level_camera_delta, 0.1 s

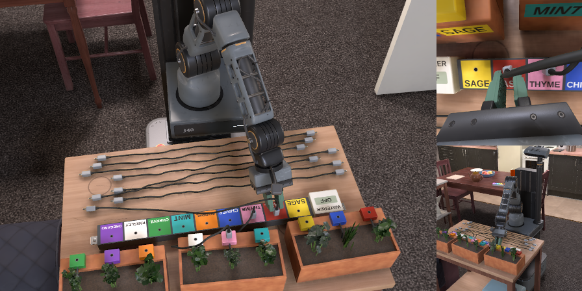R 143 1074 649, 16 87 -47, -96 2 -29, 15. Base. Camera 1886, 0 79 61, 100 0 0

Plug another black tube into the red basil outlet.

R500500500500500500509 B500500500
